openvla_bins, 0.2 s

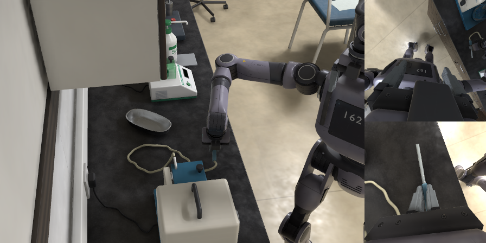R 119 96 1789, 2 45 89, 100 2 -3, 13. L 470 -79 1349, 0 75 66, -80 -39 45, 94. Camera 2161, 0 -75 -66

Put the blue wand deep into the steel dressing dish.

104 107 132 123 109 107 0 128 128 128 128 128 128 255
